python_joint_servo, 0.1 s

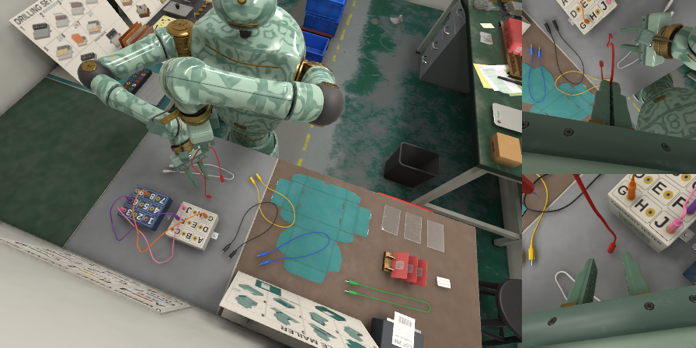R joints 102 35 -101 121 -134 57 -156, 479 -12 96, 33 51 -79, 84 -54 0, 34. L joints 133 14 -90 78 -108 130 -30, 483 45 352, 0 0 -100, -77 -64 0, 2. Torso joints 257. Base. Camera 761 273 875, -44 -11 -89, -36 93 6
right.servo_j([1.776, 0.615, -1.769, 2.108, -2.332, 0.994, -2.720])
right.gripper.move(0.034)
left.servo_j([2.328, 0.248, -1.579, 1.358, -1.877, 2.270, -0.525])
left.gripper.move(0.002)
torso.move(0.257)
base.move(0.000, 0.000, 0.000)

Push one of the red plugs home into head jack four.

right.servo_j([1.786, 0.632, -1.769, 2.127, -2.323, 0.999, -2.725])
left.servo_j([2.327, 0.252, -1.574, 1.374, -1.874, 2.270, -0.512])
left.gripper.move(0.000)
